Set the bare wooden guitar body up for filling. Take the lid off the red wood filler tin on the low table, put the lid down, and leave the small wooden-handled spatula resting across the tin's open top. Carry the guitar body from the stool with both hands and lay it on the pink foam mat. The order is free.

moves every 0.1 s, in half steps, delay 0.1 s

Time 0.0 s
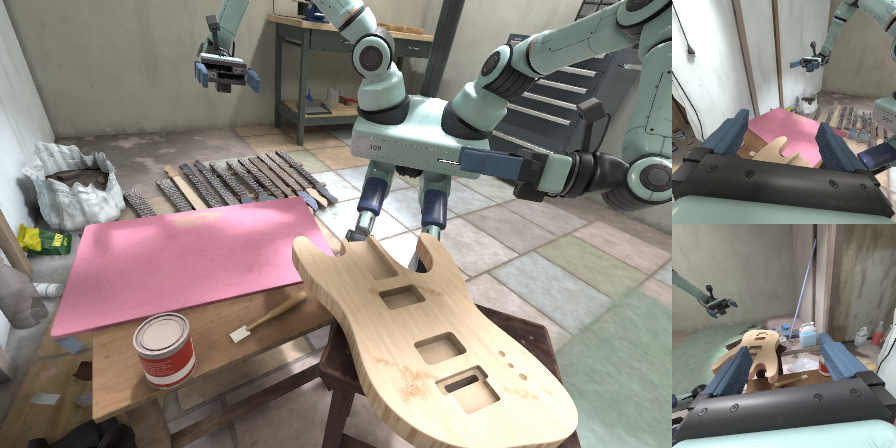C534 R449535424545507411411492454094e461468486 L553541367406507533534523591094e625483398

hold
R500504500 L500504500
R500516500e501514489 L500516500e506518500
R500534500e502532480 L500534500e508536499
R500552500e502550474 L500554500e512556498
R499566498e499562473 L500566500e509568495
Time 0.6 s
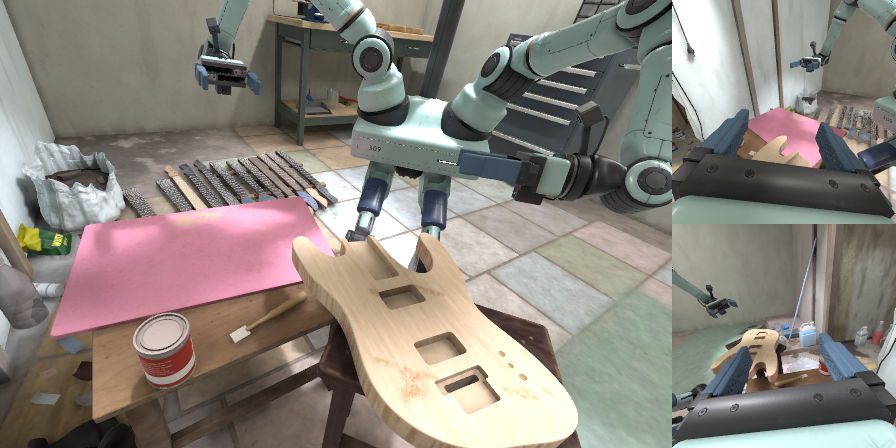C534 R449538424545507411411492454094e461472484 L553544367406507533534523591094e626488398

R499568498e499566473 L499570498e509568495
R499568498e500566475 L499568498e506568494
R499564498e502562476 L499564498e507562496
R500560500e505558477 L500558500e505558496
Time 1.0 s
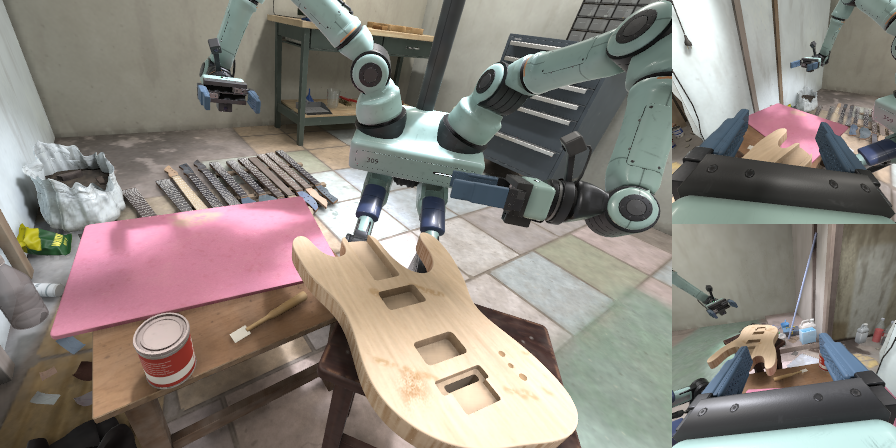C534 R449548424545507411411492454094e461479481 L553553367406507533534523591094e627496397

R500556500e505558477 L500556500e505556496
R500556500e505556477 L500556500e505554496
R500554500e503556478 L500554500e505552496
R500552500e503554478 L500552500e505550496
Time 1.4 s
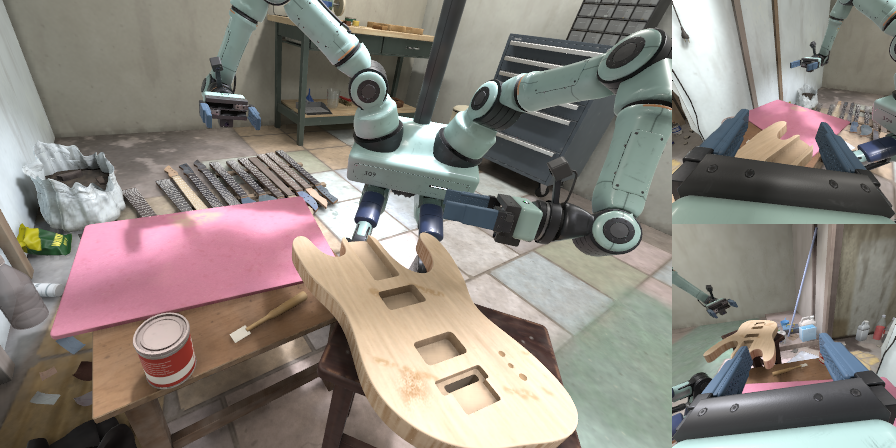C534 R449558424545507411411492454094e461491477 L553563367406507533534523591094e628507396

R500548500e504550480 L500546500e506546498
R501538502e504542482 L501536502e506538498
Re503526484 L501522502e506524500
R501510502
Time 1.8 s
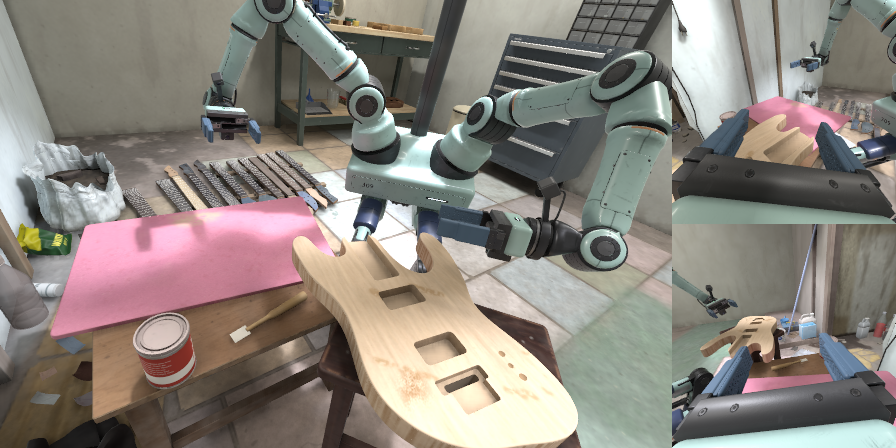C534 R449565424545507411411492454094e462497475 L553570367406507533534523591094e628512396

hold
hold
hold
hold
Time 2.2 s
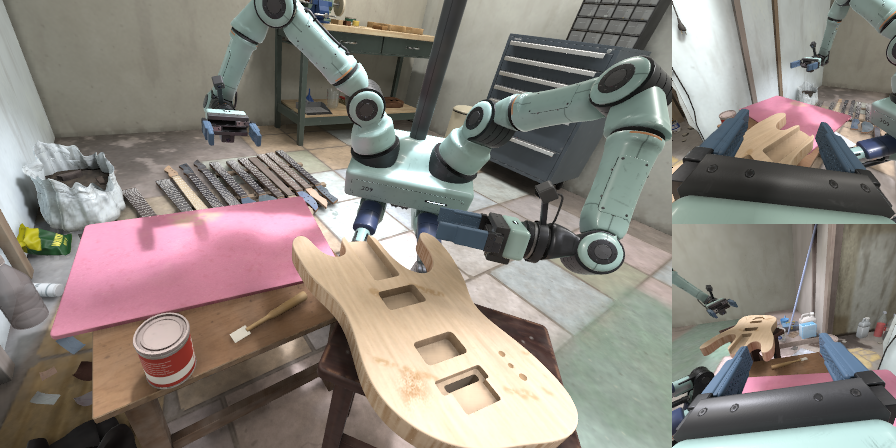C534 R449566424545507411411492454094e462498473 L553571367406507533534523591094e629513396

R508504491501498502460 L499504498499498498460
R517506482503496501460 L497504499501496497460
R533510461506492504466 L495508498502492495463
R548514443508488506500 L492510494504488492500
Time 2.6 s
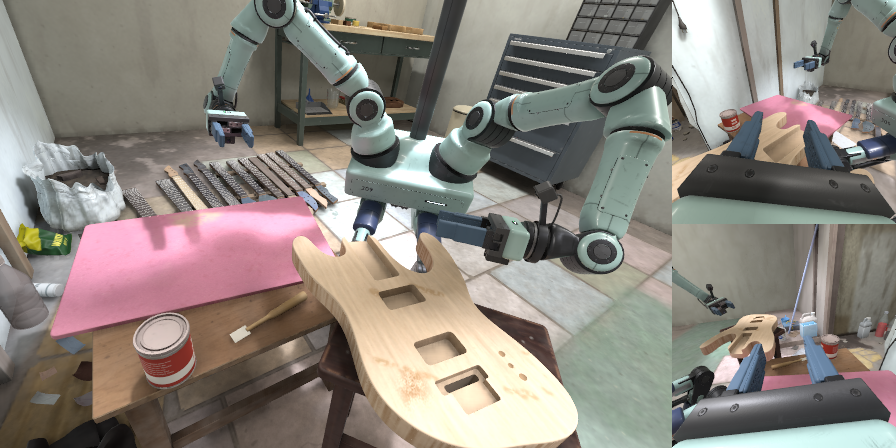C534 R451566422546508412412492453042e463498472 L553572367405508531532523592054e629513396

R566518422511484509500 L487514494506484487500
R578522408512480511500 L484518491507480485500
R588524398515478512500 L482522491509476482500
R591526395515476514500 L481524488508472480500
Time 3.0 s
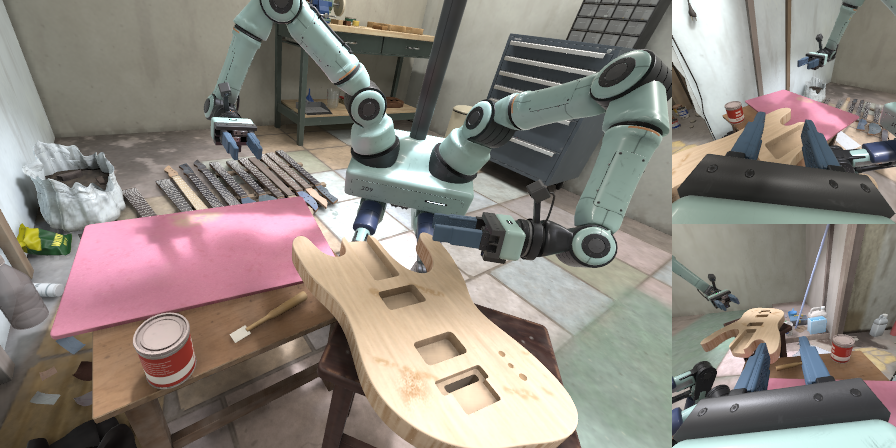C534 R462570409554516417418491444042e466495468 L550574366404514523525517595052e629510398

R592524392515476514500 L481524488508470480500
R593524394515476514500 L481526488508470480500
R592524392515478514500 L481526488509470478500
R592526392515478514500 L481526488509470478500
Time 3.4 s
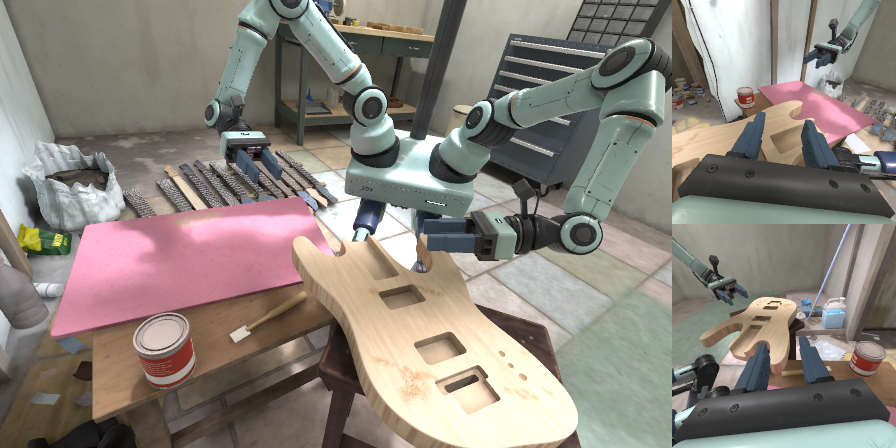C534 R476573393563526427426490433042e469494461 L547578364403523508511511599052e628506400

R592526392515478514500 L482524489509470478500
R592526392515478512500 L482526489510470480500
R593524394515478514500 L482526489510470480500
R590524393515478514500 L482526489508470480500
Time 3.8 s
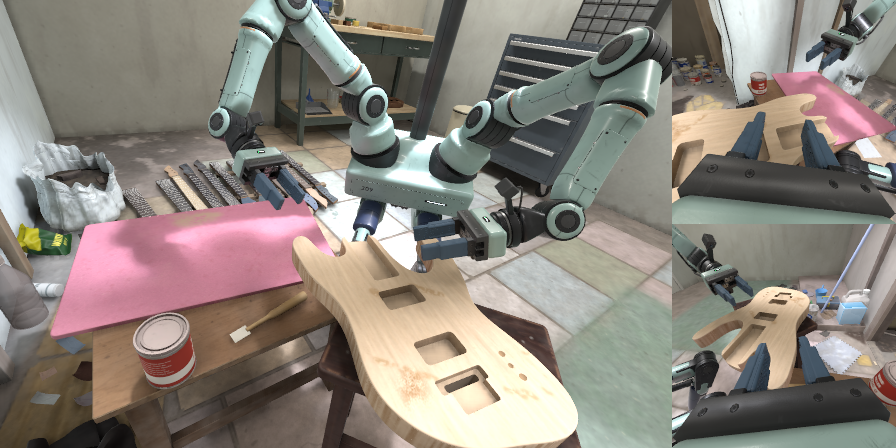C534 R488577378568535436434491425042e470496456 L545581363406533496498506600052e627503402

R590524393515478514500 L483526489507470478500
R590524393515476512500 L483526489509470478500
R590524393515478512500 L483526489509470478500
R590524393515478514500 L484526491510470480500
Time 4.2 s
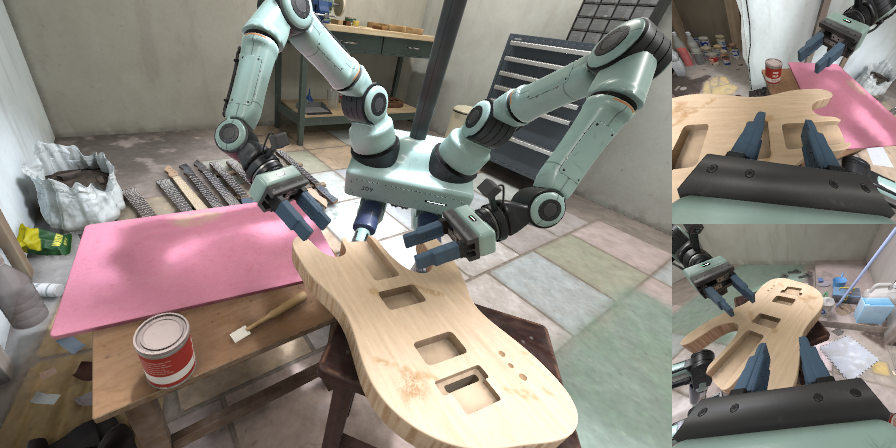C534 R504581360574546450447494416042e473503442 L542586361412545481480502598052e625500404

R590524393515478514500 L484524491508472480500
R589524396515478514500 L487522492509474482500
R580522405513480513500 L489520493507478483500
R571520417512482511500 L492516496507482485500
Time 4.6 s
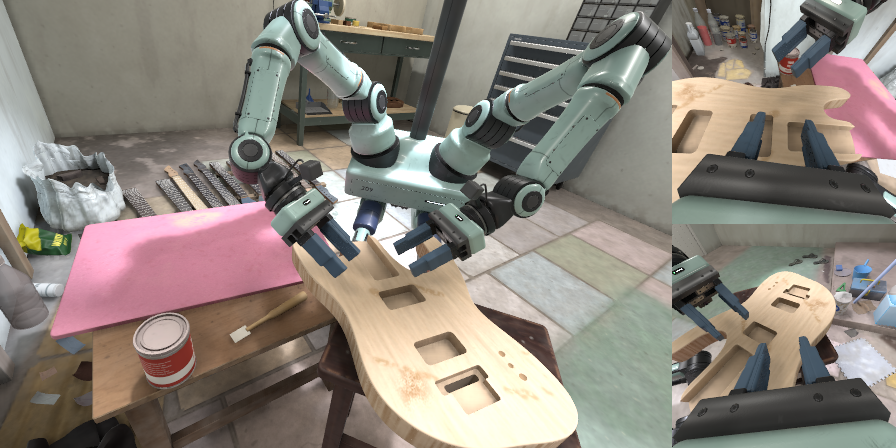C534 R516585346575553462456497410042e478509431 L540589359420553472468501595052e623499404

R555514437509486508500 L493512498505486490500
R539512455506490506500 L495508498504490492500
R523506475
hold
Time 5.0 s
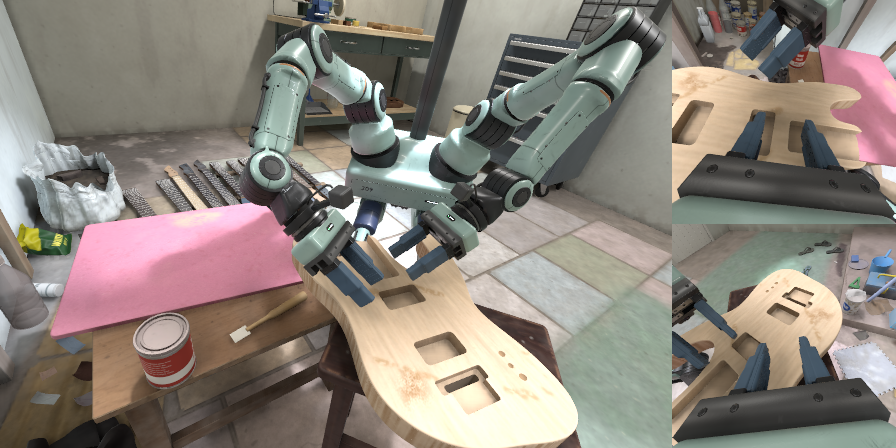C534 R525587335576559471464500407042e487519419 L539591359425558468461500592052e620497405

hold
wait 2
L496508499
R500500500 L492520496
L485538494
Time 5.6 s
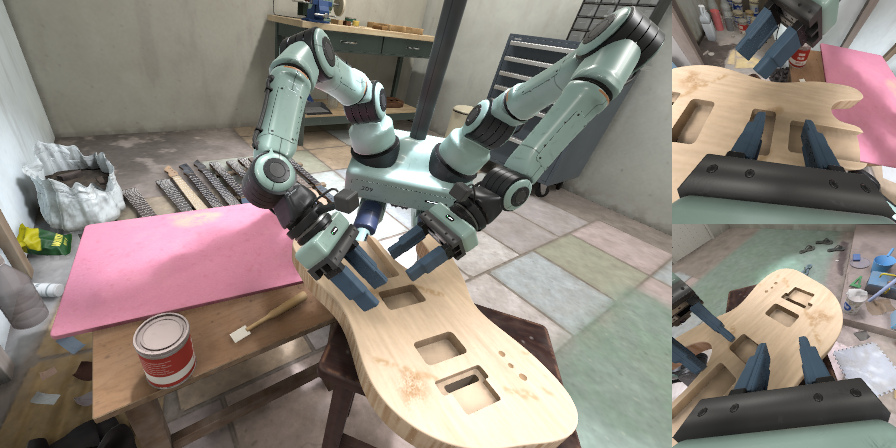C534 R525587335575559471464500407042e487519419 L538591359426559468460500592052e619498404

L480550492
L483556493
L487556494
L492544496
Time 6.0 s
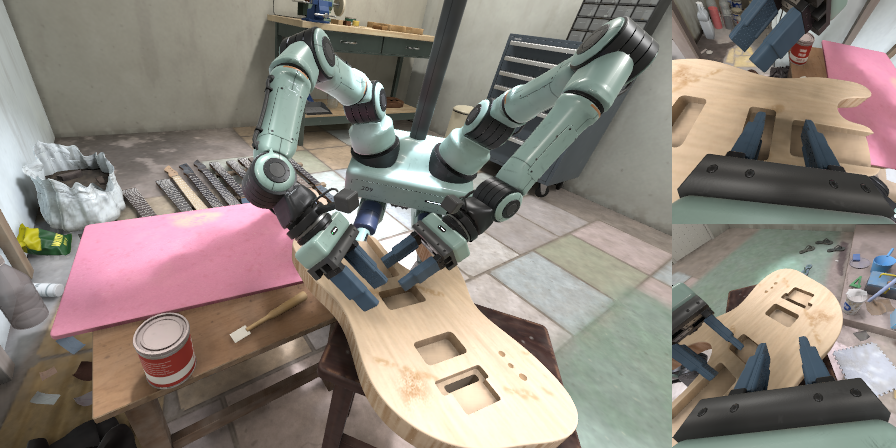C534 R525587335575559471464500407042e487519419 L536599358426559468460500592052e615503399

L496532499
L498518501
hold
hold
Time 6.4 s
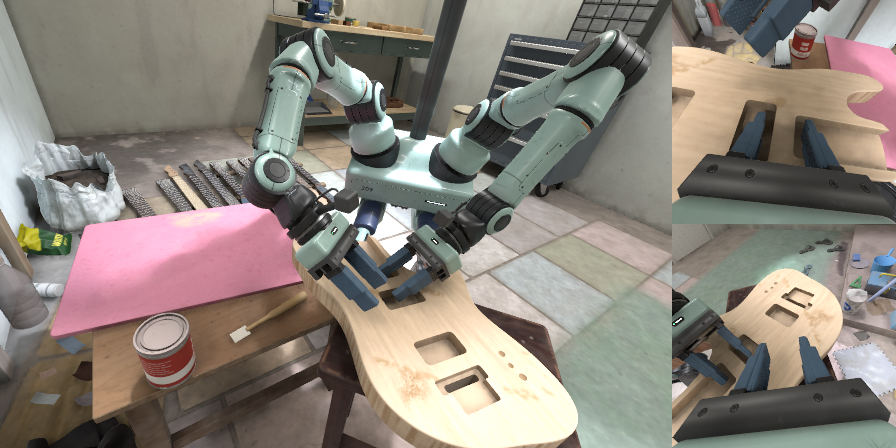C534 R525587335575559471464500407042e487519419 L535603357426559468460500592052e613506398

L500502500500500500460
L500500500500500500460
L500500500500500500460
L501500497500498500490
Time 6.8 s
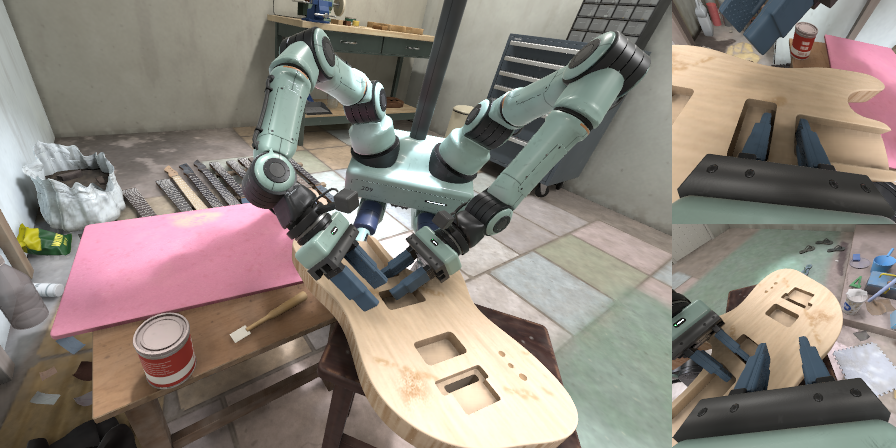C534 R525587335575559471464500407042e487519419 L535604358426559468460500592032e613506397

L501500497500498500490
L501500497500498500490
hold
L501502497500500500490
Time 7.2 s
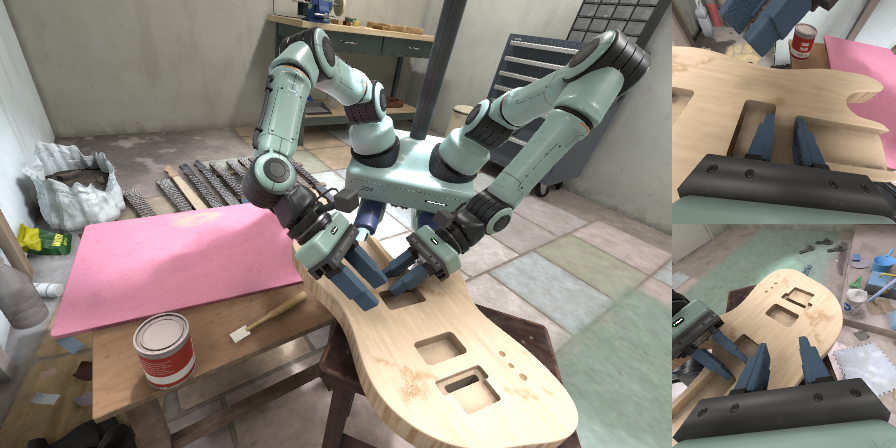C534 R525587335575559471464500407042e487519419 L535603358426558468461500592029e613506398

L502502499500500500490
L503498503500504500490
L503496509500508500500
L506494519500518500500
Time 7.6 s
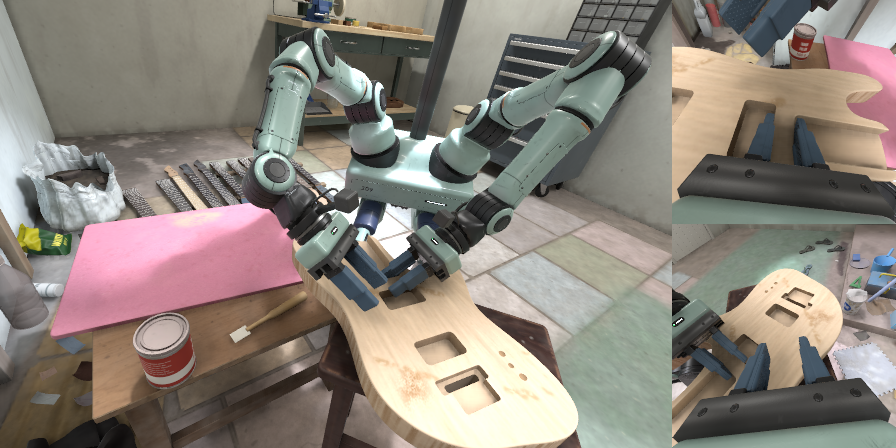C534 R525587335575559471464500407042e487519419 L535603358425558468461500592029e614506397

L508492531500530500500
L508492542500540500500
L506492549500550500500
L505492551501554502500
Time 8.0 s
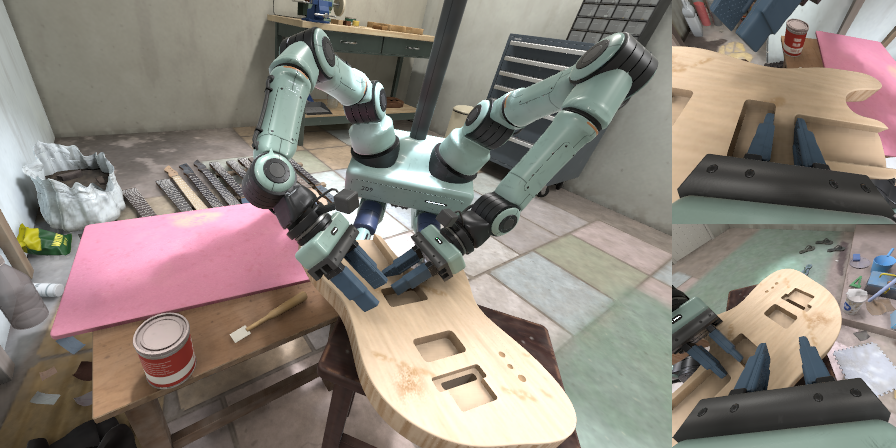C534 R525587335575559471464500407042e487519419 L537603360423559475469500595029e617506398

L507488551499556503500
R500500500 L511490551501558502500
L512490549498558501500
L511492545501558502500
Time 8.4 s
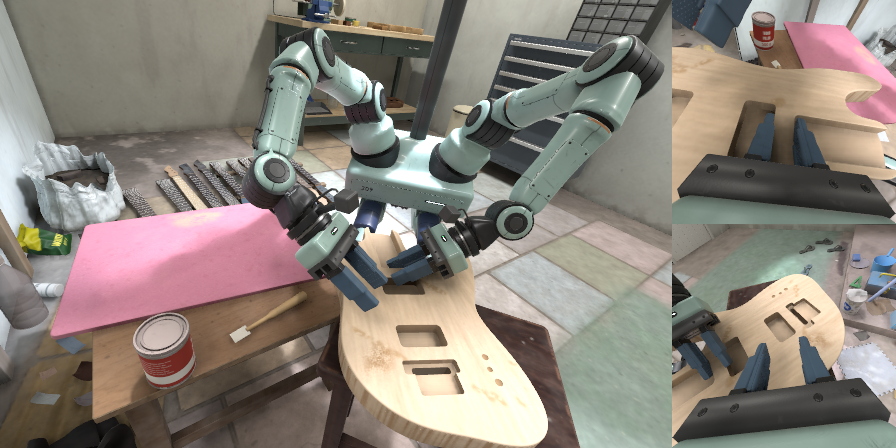C534 R525587335575559471464500407042e487519419 L539603368419559497497500600029e619507398

L512492542501556502500
L510492537501552502500
L511494532500548500500
L507494527500538500500
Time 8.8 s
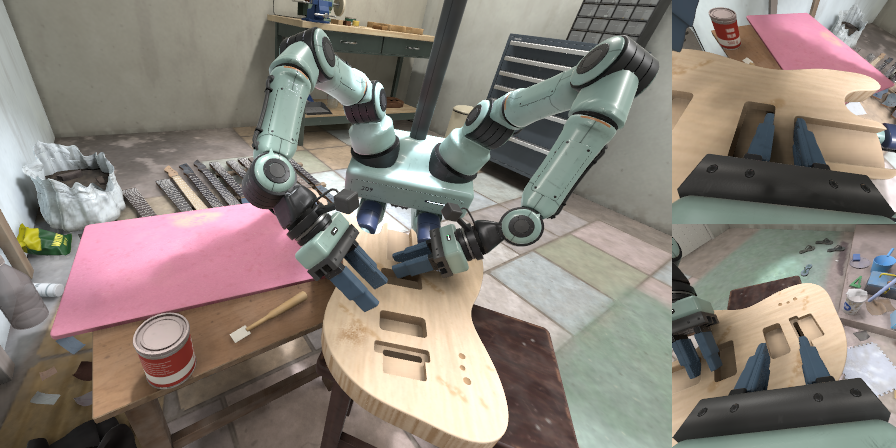C534 R525587335575559471464500407042e487519419 L542603373421559517521500598029e616508397

L503494522500530500500
L501494515501522502500
hold
hold
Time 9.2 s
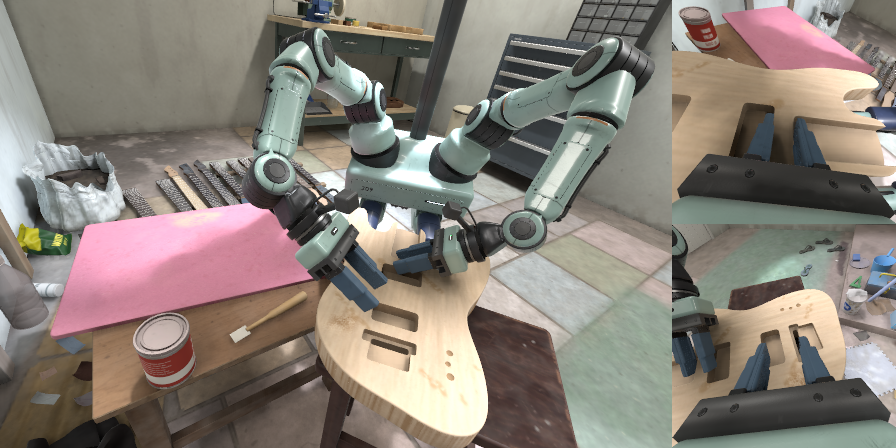C534 R525587335575559471464500407042e487519419 L543603375424560526532501595030e615508396

hold
hold
R508504497500498500500
R516510492500496500500
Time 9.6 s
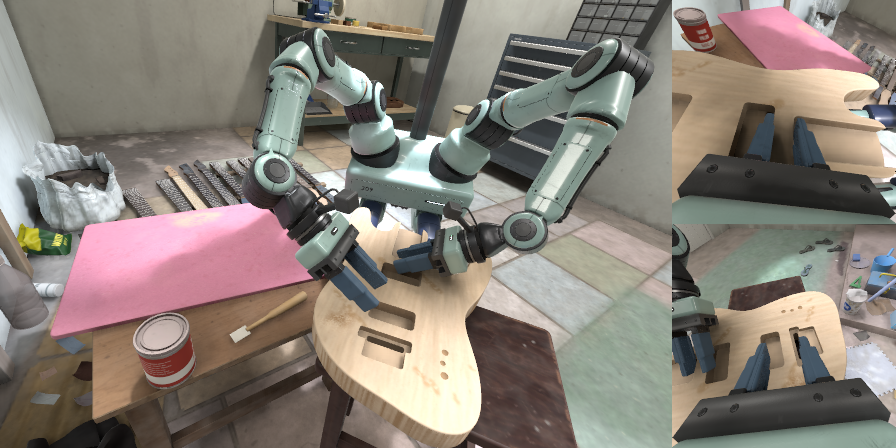C534 R525587335575559471464500407042e487519419 L543603375424559527533500594029e615508396

R533522486500492500500
R548534479500490500500
R556546479500488500500
R556554479500488500500
